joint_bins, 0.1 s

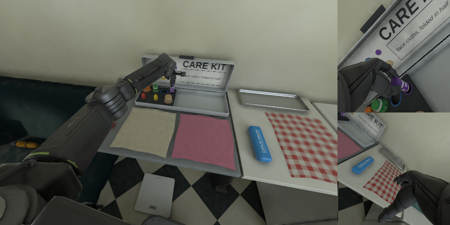R joints -65 69 92 127 88 -80 17, 350 -441 220, 0 0 -100, 100 0 0, 81, tips 13 -10 103, 18 89 104, 3 90 105, -11 90 102, -24 88 86. L joints 77 19 -68 48 46 -60 37, 749 179 86, 7 1 -100, -99 -10 -7, 17, tips 12 -23 104, 20 -52 105, 6 -53 105, -9 -36 47, -18 -35 43. Torso joints 691. Base. Head 16 46. Camera 131 21 512, 67 19 -72, 28 -96 0

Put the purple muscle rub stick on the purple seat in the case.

128 128 128 128 128 128 128 255 128 128 128 128 128 128 128 128 128 128 128 128 128 128 128 127 127 128 126 128 129 128 6 128 128 128 128 128 128 128 128 128 128 128 128 128 128 128 128 128 128 128 128 128
